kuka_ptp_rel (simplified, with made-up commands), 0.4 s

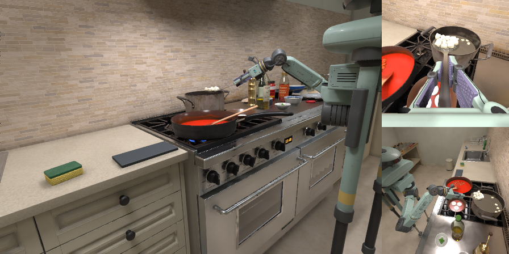R joints 65 87 -51 121 -97 68 24, 753 38 1126, 74 47 -48, 55 -84 2, 13. Torso joints 609. Base. Camera -186 856 1224, 85 -45 -27, -49 -87 -6

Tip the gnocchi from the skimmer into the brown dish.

PTP_REL {A1 6.99, A2 -8.66, A3 6.21, A4 2.28, A5 16.47, A6 5.38, A7 -15.96}
GRIP(0.0)
SET_torso({t1 -0.8})
